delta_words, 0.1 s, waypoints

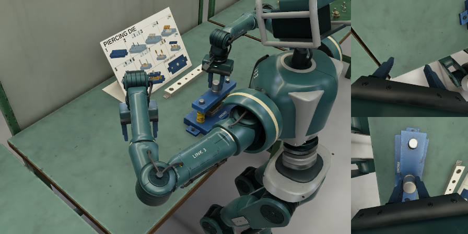R 159 857 1106, 0 100 0, -93 0 38, 31. L -108 798 778, -1 100 0, 99 1 17, 80. Base. Camera 1834, 0 68 73, 100 0 0

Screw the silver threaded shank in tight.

R right 0 cw 1 open 17 L right 0 tipaway 0 B501500500
